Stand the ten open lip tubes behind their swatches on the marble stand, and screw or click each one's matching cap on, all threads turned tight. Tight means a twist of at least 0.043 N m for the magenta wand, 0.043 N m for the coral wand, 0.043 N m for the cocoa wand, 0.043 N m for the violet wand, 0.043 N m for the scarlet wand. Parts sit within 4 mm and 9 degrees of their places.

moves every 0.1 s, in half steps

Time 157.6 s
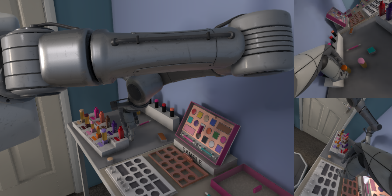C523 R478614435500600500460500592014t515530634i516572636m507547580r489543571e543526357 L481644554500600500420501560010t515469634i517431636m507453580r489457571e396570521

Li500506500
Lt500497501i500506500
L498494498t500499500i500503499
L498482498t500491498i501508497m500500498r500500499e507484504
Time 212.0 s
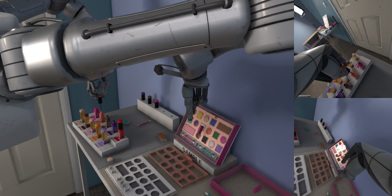C523 R529592428500600500537500593014t515530634i516572636m507547580r489543571e536508326 L441612516500600500598500520010t516463635i526438636m506436636r489454560e402509524

L498532500t498482494
L498536500t498483494
L498536500t498483494
L496532499500500500500t498483494
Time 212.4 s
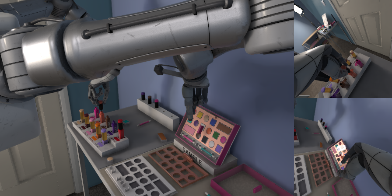C523 R529592428500600500537500593014t515530634i516572636m507547580r489543571e536508326 L441621516499600500598501520010t516464635i526439636m506437636r489454560e404515525

L496526499t498482494
L498518500t498482494
L496512499t498482494i498509496
L496506499t498483494
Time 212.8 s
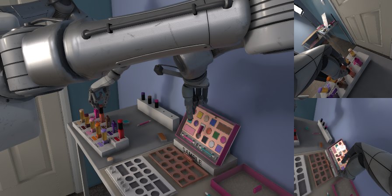C523 R529592428500600500537500593014t515530634i516572636m507547580r489543571e536508326 L441624516499600500598501520010t516464634i526439636m506437636r489454560e405518525

L498502500500504500500t498483494
L498502500500522500500t497483494
L498502500500546500500t497482494i498508497
L498502500500574500500t497482494e533476480
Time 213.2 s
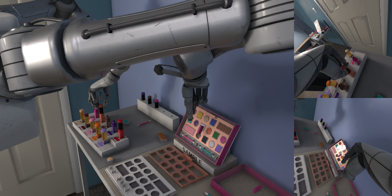C523 R529592428500600500537500593014t515530634i516572636m507547580r489543571e536508326 L441625516499600500600501495010t516464634i526439635m506437635r489454560e407517524

L496502497500596500500t497482494
L496502497500606500500t497482494
L496502499502608500500t497482494e508480491
L498502500502606500500t497482494
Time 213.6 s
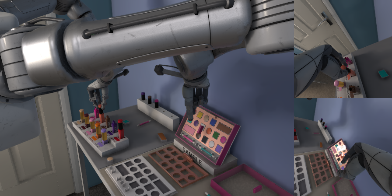C523 R529592427500600500537500593014t515530634i517572636m507547580r489543571e536508326 L441625516499600500574501433010t516464634i526439635m506437635r489454560e411510520

L498502500500606500500t497482494
L496502499500608502500t497482494e474482509
L496502499502606500500t496482494
L496502499502604498500t496482494e440494526
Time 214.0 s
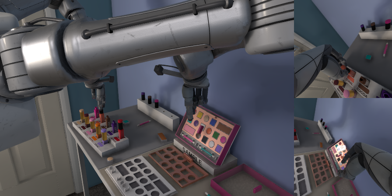C523 R529592428500600500537500593014t515530634i516572636m507547580r489543571e536508326 L441625516499600501504501400010t516464634i526439635m506437635r489454560e406504521

L496502497500606500500t496482494e411504537
L494502499498606500500t496482494e372518545
L494502499498602498500t496482494e357528542
L494502501501584496500t496482494e378526528
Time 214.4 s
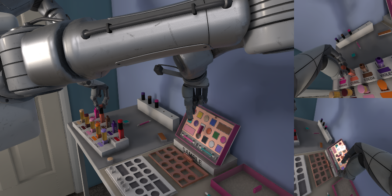C523 R528592428500600500537500593014t515530634i517572636m507547580r489543571e536508326 L441625515499600501427500432010t516464634i526439635m506437635r489454560e382506530

L494502501501560496500t496482494e413522515
L496500501500532498500t496482494
Lt495482494
Lt495482494
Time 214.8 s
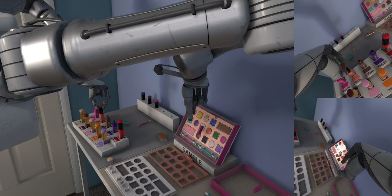C523 R529592428500600500537500593014t515530634i516572636m507547580r489543571e536508326 L441625515500600501415501448010t516464634i526439635m506437635r489454560e371508532

Lt495482494
L498502500t496487496i499506498m500507497
Lt499496499i500502499m500502499e495510503
L498502500500498500500t500501500i500499500m500499500
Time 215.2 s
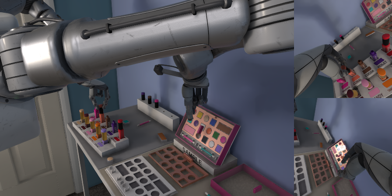C523 R528592428500600500537500593014t515530634i516572636m507547580r489543571e536508326 L441625515500600501415501448010t516464634i526439635m506437635r489454560e370509532

hold
Lt500501500i499499500m500499500
Li500499500m500499500
Lt500503500i500497500m500497500
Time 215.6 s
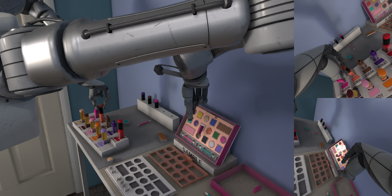C523 R529592428500600500537500593014t515530634i517572636m507547580r489543571e536508326 L441625516500600501415501447014t516466635i526437635m506435635r489454560e370509532

Lt499506500i500491500m500493500r500501503
L498498500500496500500i500490500m500493500r500502506e493512503
L498496500498476500500t500502500i500494500m501496500r500503507e493526505
L498498500498452500500i500499500r500502507
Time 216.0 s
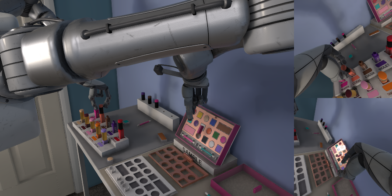C523 R528592428500600500537500593014t515530634i517572636m507547580r489543571e536508326 L441625516500600500423500437027t515471635i526428635m506428635r489456566e368512533

L498500500498424500500r500501505e546536503
L500500498500400500500r500500504
L502498498500388500500e585550495
L500498498500386500500
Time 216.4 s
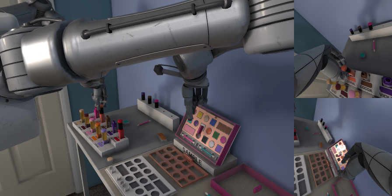C523 R529592428500600500537500593014t515530634i517572636m507547580r489543571e536508326 L441625516501600499486499401026t515470635i526429635m507428635r489457571e380521533

L498500498502386502500e580544486
L498500500502384502500e568538485
L498498500500386500500
L498498500500386500500
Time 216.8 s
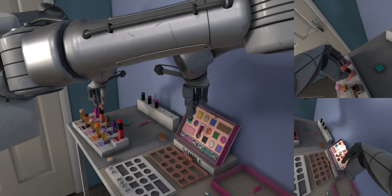C523 R529592428500600500537500593014t515530634i516572636m507547580r489543571e536508326 L441625516501600500566499425026t515470635i526429635m507428635r489457571e393530530

L498500500500386502500
L498500502500386500500
L498500502500388500500
L496500501500388500500
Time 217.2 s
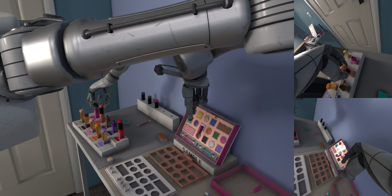C523 R529592428500600500537500593014t515530634i517572636m507547580r489543571e536508326 L441625516500600500600500502026t515470635i526429635m507428635r489457571e394540530

L496500499500386498500e466534505
L496500501500386498500
L496500501498388498500
L496500501498388498500
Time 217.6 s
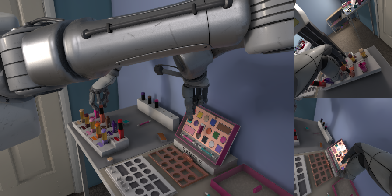C523 R529592428500600500537500593014t515530634i516572636m507547580r489543571e536508326 L441625516499600500564500577026t515470635i526429635m507428635r489457571e384547531

L496500499500388498500
L496500499501388496500
L496500499501388496500
L498498500501390496500
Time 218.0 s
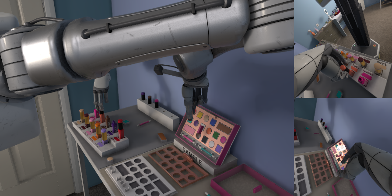C523 R528592428500600500537500593014t515530634i516572636m507547580r489543571e536508326 L441625516499600500495499600026t515470635i526429635m507428635r489457571e364550533

L498498500501410496500
L498498500499438496500
L498498498499466496500
hold
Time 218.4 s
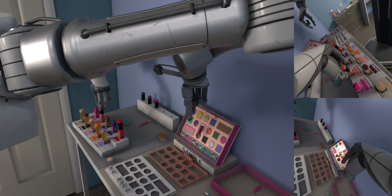C523 R528592428500600500537500593014t515530634i516572636m507547580r489543571e536508326 L441625516500600500446500584026t515470635i526429635m507428635r489457571e350549532

hold
hold
L500498498500500500500t501497500i500501500m500502500
L505498497500498500500t501494500i500505500m500505500
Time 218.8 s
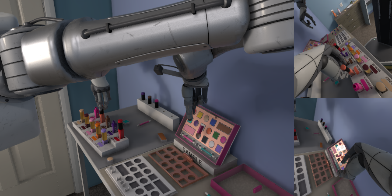C523 R528592428500600500537500593014t515530634i516572636m507547580r489543571e536508326 L441625516500600500446500584025t515470635i526429635m507429635r489457571e350549532

L503500496502500500500m500505500
L500500498502502500500t501494500i500505500m500505500
L500498500500502500500t501495500i500505500m500505500
L498498500500504500500t500499500i500505500m500506500
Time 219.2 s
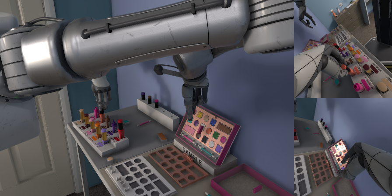C523 R528592428500600500537500593014t515530634i517572636m507547580r489543571e536508326 L441625516500600500447500585014t516464635i526435636m507435636r489457571e351549532

L498498500500524500500t500496499i499502500m500502499
L498498500500548500500t501489496i499503498m500504497r500500498
L500500498500576500500t502481493i499505497m499505496r500500497
L500500498500598500500t502481493i499507497m499507496r500500497
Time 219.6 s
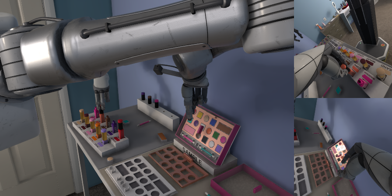C523 R528592428500600500537500593014t515530634i516572636m507547580r489543571e536508326 L441625516501600500488500599011t517462634i526435635m507435635r489457569e359550532

L502498498502610500500t501483495i498508498m499508497r500500497
L502496498502612502500t501485495i498509497r500500497
L500496498502612502500t501485495r500500497
L500496498502612502500t501484495r500499497
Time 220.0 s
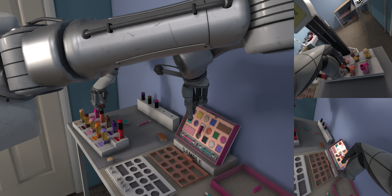C523 R529592428500600500537500593014t515530634i517572636m507547580r489543571e536508326 L442625516501600499566500575011t516462634i526435635m506436635r489457566e380549532

L498498498502612502500t501484495r500499497
L498498498504612501500t501484495r500499497e567464489
L500498498504612501500t501484495r500499497e561446490
L500496498502612502500t501484495
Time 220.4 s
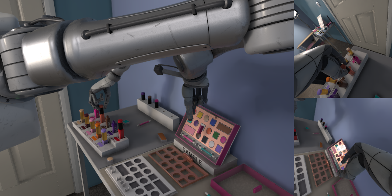C523 R529592428500600500537500593014t515530634i517572636m507547580r489543571e536508326 L442625515501600500600499501011t516462634i526435635m506436635r489455562e393541530

L498496500502612502500t501484495r500499498
L496498499502612500500t501484494r500498499
L496498499502612500500t500484494e506452501
L496498499502612500500t500484495
